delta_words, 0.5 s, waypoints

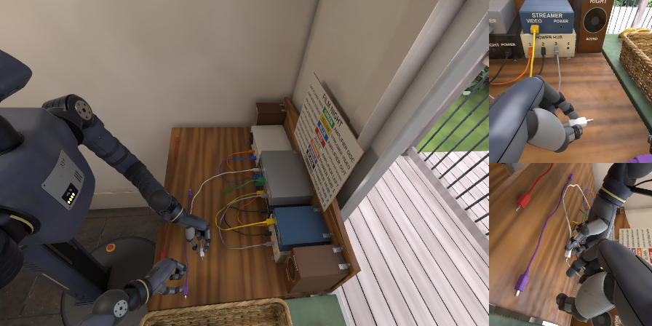R -121 773 218, 63 78 0, 4 -3 100, 16, tips 15 25 124, 15 69 125, 6 44 74, -10 40 66, -21 39 59. L -75 811 329, 19 77 -60, -96 3 -28, 1, tips 16 -34 124, 17 -56 125, 6 -45 63, -10 -42 56, -22 -41 51. Base. Camera 870, 7 74 67, 100 -9 0

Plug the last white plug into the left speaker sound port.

R right 8 away 1 tipaway 0 open 1t500500501i500500500m500500500r500500500l500500500 L right 11 up 60 away 105 ccw 16 close 1t503477491i504523489m500500499r500499499l500499499 B500500500
